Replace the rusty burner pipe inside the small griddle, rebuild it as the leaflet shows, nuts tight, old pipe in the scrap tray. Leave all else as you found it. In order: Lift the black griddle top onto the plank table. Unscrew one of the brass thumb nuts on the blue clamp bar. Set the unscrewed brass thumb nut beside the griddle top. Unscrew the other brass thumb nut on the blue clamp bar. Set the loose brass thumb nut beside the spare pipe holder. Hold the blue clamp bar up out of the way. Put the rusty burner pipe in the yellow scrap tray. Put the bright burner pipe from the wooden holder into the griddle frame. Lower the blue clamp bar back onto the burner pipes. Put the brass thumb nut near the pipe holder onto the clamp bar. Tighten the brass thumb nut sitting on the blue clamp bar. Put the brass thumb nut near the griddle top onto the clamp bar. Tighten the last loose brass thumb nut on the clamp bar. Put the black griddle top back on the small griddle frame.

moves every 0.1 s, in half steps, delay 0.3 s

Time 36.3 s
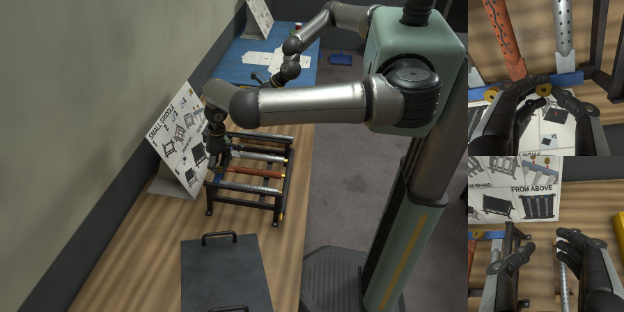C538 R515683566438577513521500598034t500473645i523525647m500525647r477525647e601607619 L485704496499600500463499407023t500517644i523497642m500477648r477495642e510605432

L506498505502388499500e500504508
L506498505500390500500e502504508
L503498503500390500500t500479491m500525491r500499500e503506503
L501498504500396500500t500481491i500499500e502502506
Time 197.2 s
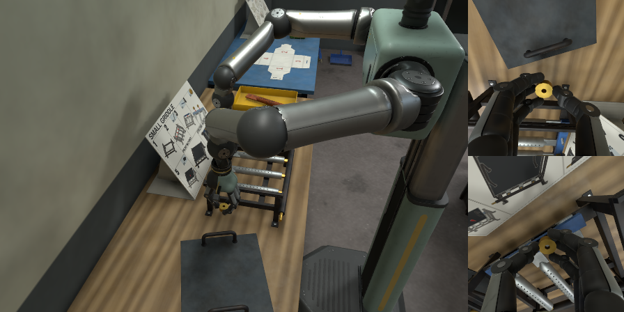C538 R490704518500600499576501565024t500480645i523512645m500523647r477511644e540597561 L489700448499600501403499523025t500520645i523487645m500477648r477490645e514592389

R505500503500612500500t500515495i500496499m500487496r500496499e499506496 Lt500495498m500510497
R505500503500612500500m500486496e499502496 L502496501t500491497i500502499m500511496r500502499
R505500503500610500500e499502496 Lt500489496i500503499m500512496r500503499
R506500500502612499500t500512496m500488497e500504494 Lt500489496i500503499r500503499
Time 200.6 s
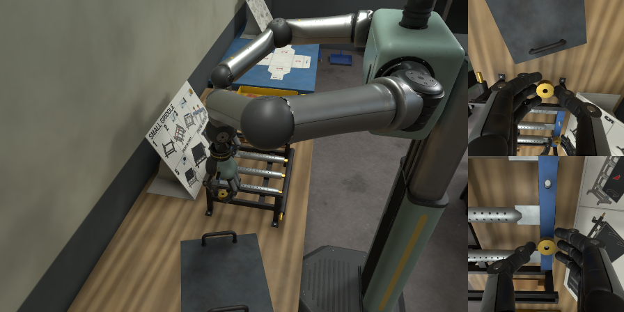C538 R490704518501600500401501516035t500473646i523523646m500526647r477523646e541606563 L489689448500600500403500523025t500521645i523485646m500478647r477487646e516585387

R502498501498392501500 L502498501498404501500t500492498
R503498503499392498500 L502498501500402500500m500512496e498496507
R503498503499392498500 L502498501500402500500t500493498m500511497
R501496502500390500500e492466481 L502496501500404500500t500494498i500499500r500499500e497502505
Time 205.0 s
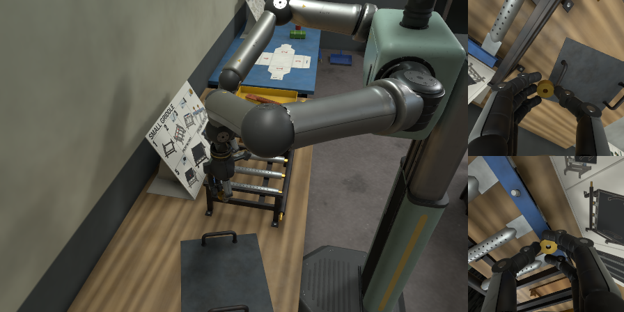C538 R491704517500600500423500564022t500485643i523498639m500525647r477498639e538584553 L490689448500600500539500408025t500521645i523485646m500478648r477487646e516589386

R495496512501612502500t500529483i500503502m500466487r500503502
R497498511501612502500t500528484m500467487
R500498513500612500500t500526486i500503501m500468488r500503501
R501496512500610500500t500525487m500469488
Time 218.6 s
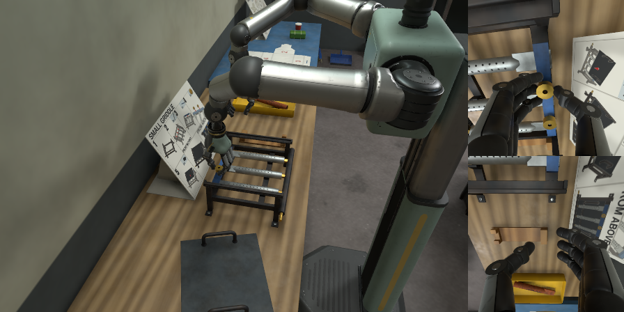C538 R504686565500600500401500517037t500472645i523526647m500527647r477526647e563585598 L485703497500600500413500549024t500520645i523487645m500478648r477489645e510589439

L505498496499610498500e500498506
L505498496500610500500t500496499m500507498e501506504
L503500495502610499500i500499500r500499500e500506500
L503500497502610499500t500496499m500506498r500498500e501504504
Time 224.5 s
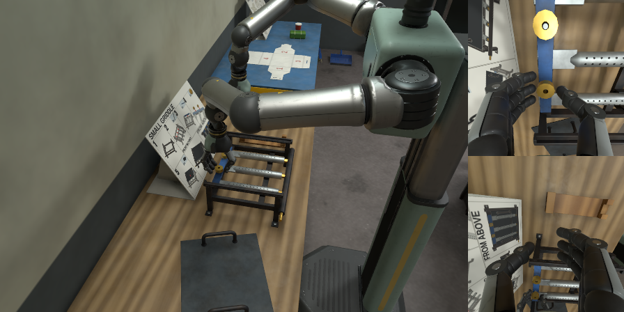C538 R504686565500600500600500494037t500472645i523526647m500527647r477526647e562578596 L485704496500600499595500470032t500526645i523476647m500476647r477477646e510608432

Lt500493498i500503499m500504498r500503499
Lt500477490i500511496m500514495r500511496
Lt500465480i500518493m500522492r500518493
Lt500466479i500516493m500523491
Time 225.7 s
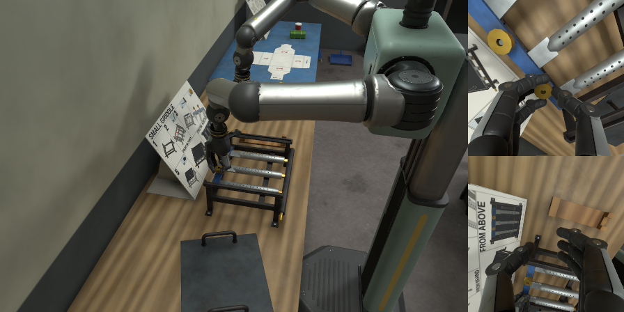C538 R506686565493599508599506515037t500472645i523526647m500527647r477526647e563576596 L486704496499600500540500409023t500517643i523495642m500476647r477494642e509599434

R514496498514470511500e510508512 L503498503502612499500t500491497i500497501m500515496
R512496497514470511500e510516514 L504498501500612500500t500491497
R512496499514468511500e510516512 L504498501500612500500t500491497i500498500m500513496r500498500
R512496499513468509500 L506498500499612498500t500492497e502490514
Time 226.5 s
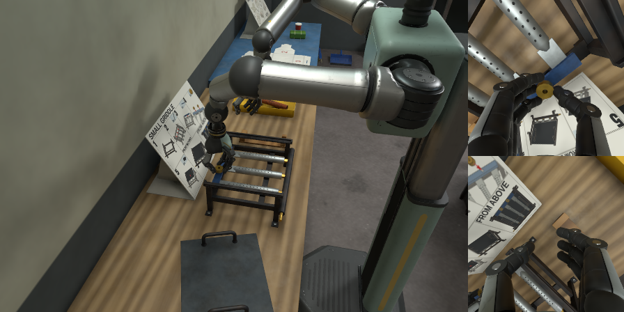C538 R509684565473594519581512558037t500472645i523526647m500527647r477526647e567579601 L485704496500600500409500459024t500520645i523488644m500478647r477487645e510589439

R513498496514470511500e524530524 L507500496499610498500e499504502
R512498499514470511500e525520522 L507500496500612500500t500486495i500501500m500514496e501506502
R512496499514468511500e525508520 L507500496500612500500t500487495i500499500m500513496r500499500e503504503
R512496497514468511500e531514522 L507500494500612500500t500488496i500499501e500502506
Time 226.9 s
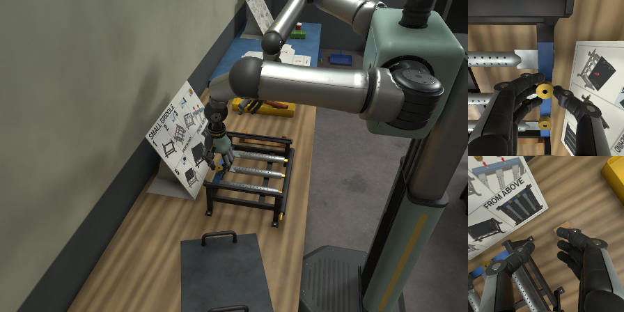C538 R512684565459589521562510578037t500472645i523526647m500527647r477526647e572582605 L485704497500600500413500549024t500520645i523490644m500479647r477489644e510589439

R512496497512470511500e540528530 L507500494499614498500t500489496i500498501m500512496r500498501e502504508
R512496497511470509500e549532532 L507500494499612498500e501506504
R512496499511472509500 L505500494500612500500e501506504
R510496497510476507500 L505500494500612500500e499502502
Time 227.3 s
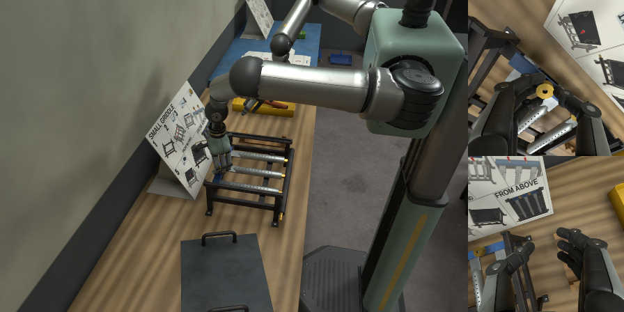C538 R513684565449584519544506590037t500472645i523526647m500527647r477526647e577583609 L485704497500600500467500594024t500520645i523489644m500479647r477489644e510589439

R507498496508482506500e534520517 L505500494500612500500e502504506
R503498497e522520512 L503500495499610498500
L503500495499586498500t500490497
L503500495500542500500
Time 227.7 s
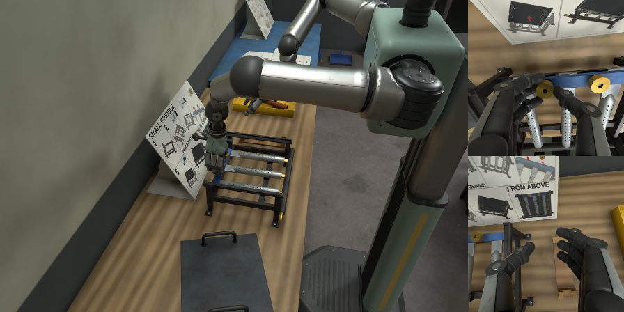C538 R515683565441579515525500597037t500472645i523526647m500527647r477526647e586588614 L485704497500600500548500588024t500520645i523489645m500478647r477488645e510589439

hold
Lt500489496i500501500m500514496r500501500
hold
Lt500490497m500513496
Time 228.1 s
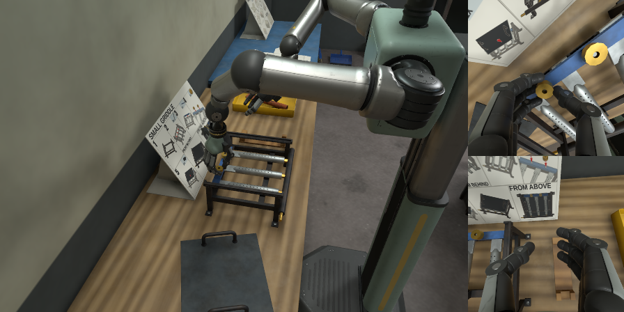C538 R515683565440579514523500597037t500472645i523526647m500527647r477526647e589591616 L486704497500600499584500554024t500519645i523489645m500478647r477488645e511587441

Lt500493498i500499500m500510498r500499500
Lt500498499i500499500m500503499
Lt500501500m500499500
Li500499500
Lt500501500i500499500r500499500
L501498498i500498500m500499500r500498500
Lt500503500i500496500m500497500r500496500
Lt500505500i500491501m500496500r500492501
Lt500506499i500491501m500498499r500491501
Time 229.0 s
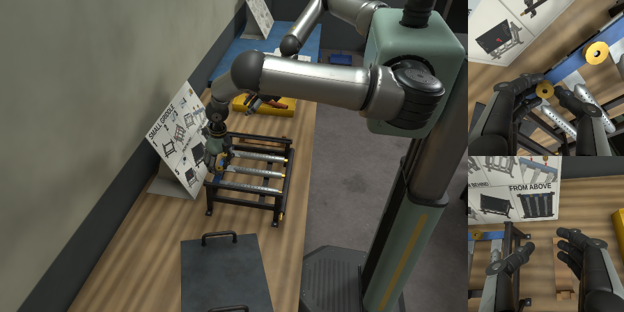C538 R515683565440579514523500597037t500472645i523526647m500527647r477526647e590591616 L486704497500600499584500554028t500521645i523488645m500476647r477487645e511587441

Lt500503500i500492501m500500499r500493501
L501498498500494500500t500501500i500495501m500502499
L501498498500454500500m500502500r500498501
L501498498500412500500
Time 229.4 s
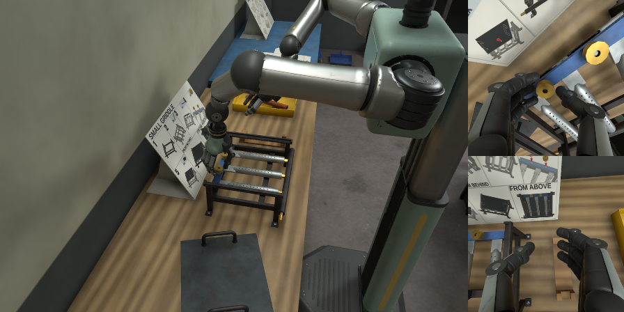C538 R515683565440579514523500597037t500472645i523526647m500527647r477526647e590591616 L486704497500600499584500554035t500526645i523479646m500473647r477479646e511587441

L501500498500394500500
L501498498501390502500r500499500
L501498498501390502500
L501498498500390500500
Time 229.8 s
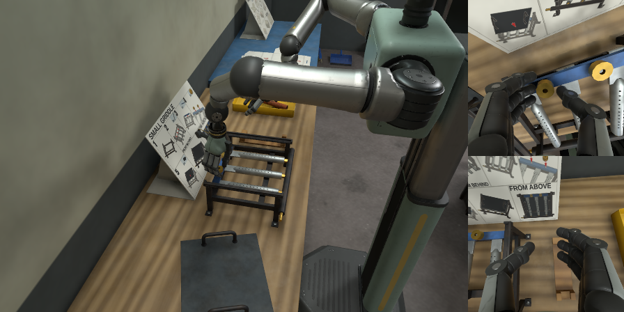C538 R515683565440579514523500597037t500472645i523526647m500527647r477526647e590591616 L486704497501600500544500590034t500526645i523476646m500475647r477476647e510592438

L501500498500390500500
L501498496500390500500
L501498498500390500500
L501498498500392500500
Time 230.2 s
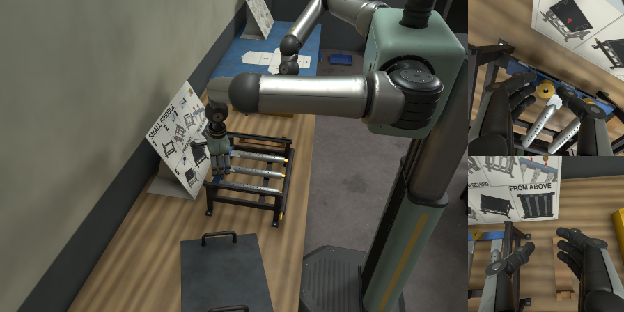C538 R515683565440579514523500597037t500472645i523526647m500527647r477526647e590591616 L485704497501600500473500596033t500526645i523476646m500475647r477475646e509597435

L501500498498392501500e503514503
L501498498498390501500e501498510
L502498499500390500500e501498504
L502498499501388502500e502498499
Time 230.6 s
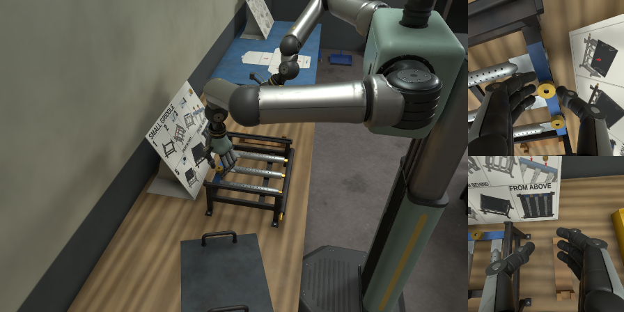C538 R515683565440579514523500597037t500472645i523526647m500527647r477526647e590591616 L485704496500600500407500536033t500526645i523476646m500475647r477475646e509604433

L501498498500388500500
L501498498500390500500e502518501
L503500497500390500500e502512501
L501498498500390500500e502506501
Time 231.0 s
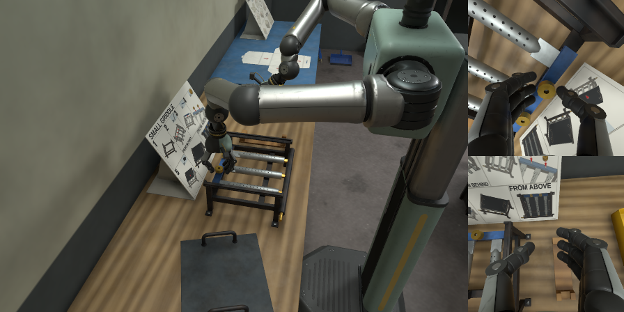C538 R515683565440579514523500597037t500472645i523526647m500527647r477526647e590591616 L485704497500600500411500455033t500526645i523476646m500475647r477475646e509604433

L501498498500390500500e501500504
L503498497500390500500e500500506
L504498499500390500500e500500508
L501498498501388502500e500498506
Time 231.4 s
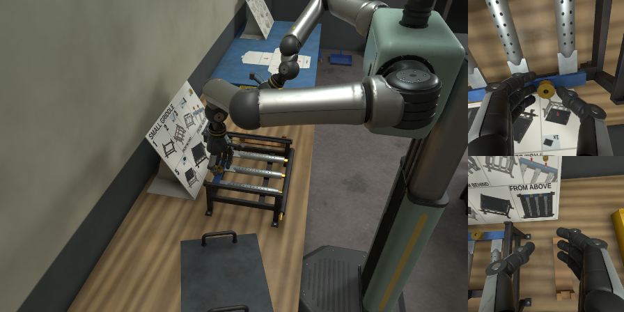C538 R515683565440579514523500597037t500472645i523526647m500527647r477526647e590591616 L485704496500600500473500404033t500526645i523476646m500475647r477475646e510606432

L501500498501388502500e501504504
L501498498500390500500e502504506
L501498498500390500500e502506506
L503498497500398500500
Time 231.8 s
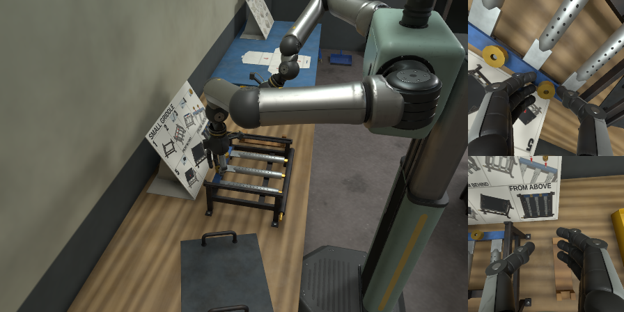C538 R515683565440579514523500597037t500472645i523526647m500527647r477526647e590591616 L485704497499600500544500410033t500526645i523476646m500475647r477475646e510605433

L503498497500436500500
L501498498500476500500
hold
hold
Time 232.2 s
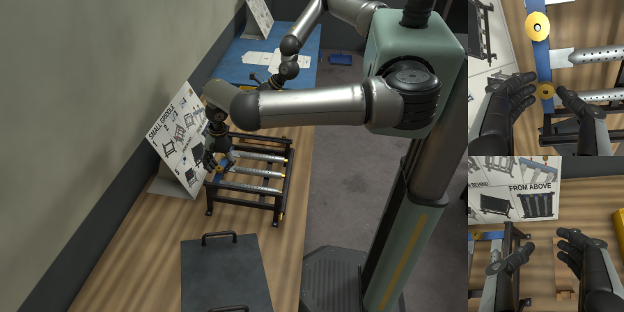C538 R515683565440579514523500597037t500472645i523526647m500527647r477526647e590591616 L485704496500600499594500466033t500526645i523476646m500475647r477475646e510607433

Lt500499500i500501500m500502500r500501500
Lt500496500i500504500m500505500r500505500
Lm500505500
Lt500496500i500504500m500505500r500505500
Lt500496500i500504500m500499500r500504500
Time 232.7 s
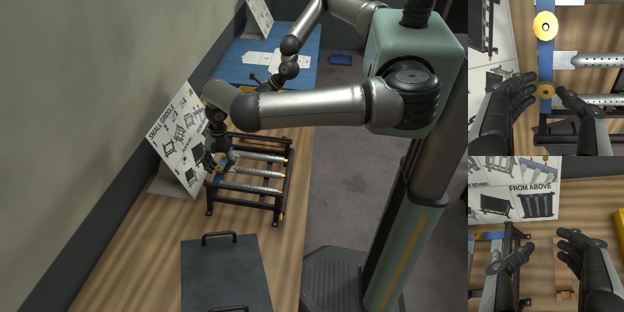C538 R515683565440579514523500597037t500472645i523526647m500527647r477526647e590591616 L485704497500600499595500470031t500525645i523477646m500477647r477477646e510608433

Lt500492498i500503499m500505498r500503499
Lt500476490i500511496m500514495r500511496
Lt500464479i500518492m500523491r500518492
L499498498501508502500t500465479m500524490r500516493
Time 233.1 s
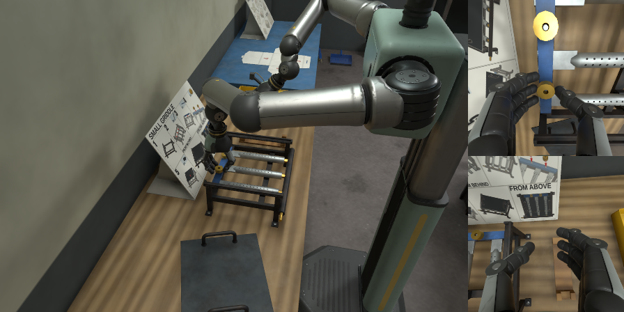C538 R515683565440579514523500597037t500472645i523526647m500527647r477526647e590591616 L485704497500600499595500470027t500522645i523482646m500478647r477482646e510608433

L497498497501546502500t500469482i500510496m500527490r500510496
L494496500502586499500t500474487i500501501r500502501e497464511
L494496502502606499500t500479490i500497503m500525493r500497503e495446520
L494496502500610500500t500482492i500495503m500521494
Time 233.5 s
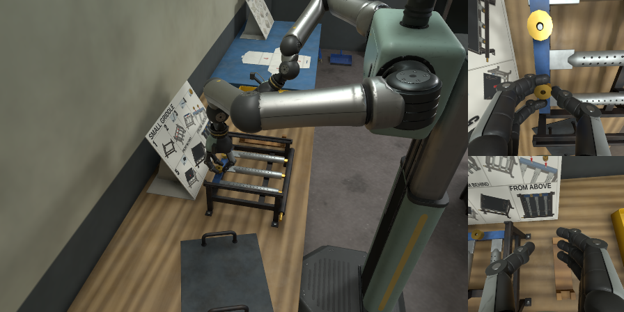C538 R515683565440579514523500597037t500472645i523526647m500527647r477526647e590591616 L486704496500600499590500456023t500516642i523499639m500475647r477499639e510607432

L497496503500612500500t500485494i500495502m500519495r500496501
L497498503502612499500t500489496i500494502m500517496r500496501
L499498504502612499500t500492497i500494502m500515496r500493502
L501498504500612500500t500493498i500495502m500514497r500493503
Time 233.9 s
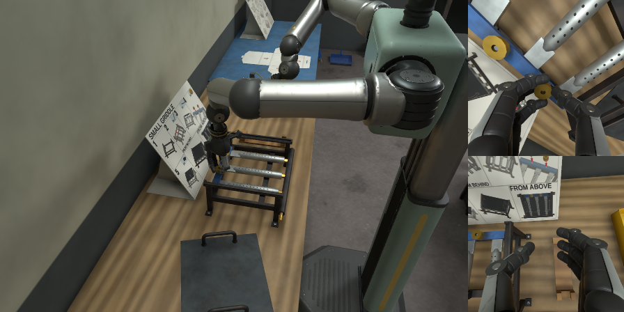C538 R515683565440579514523500597037t500472645i523526647m500527647r477526647e590591616 L486704496500600499540500409023t500517643i523496642m500476647r477497642e509600434

L503498503500612500500m500515496
L502500501500612500500t500490497r500498501
L502500501500612500500t500489496
L504500501499612498500t500490496e503488516
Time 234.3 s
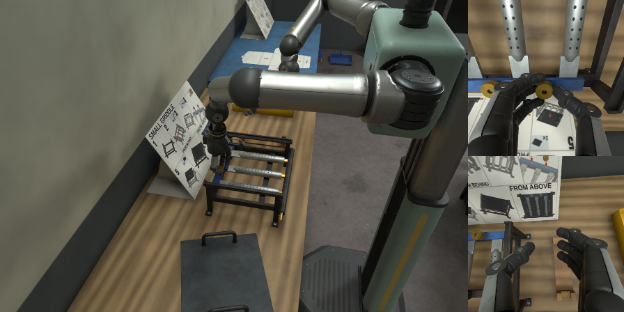C538 R515683565440579514523500597037t500472645i523526647m500527647r477526647e590591616 L485704496499600500460500409024t500519644i523489644m500477647r477490644e509594436

L504500501499612498500m500513496e500498508
L506500500502612499500r500499500e501504502
L506500498502614499500e500506500
L506500498499614498500t500488496m500514496r500501500e499508504
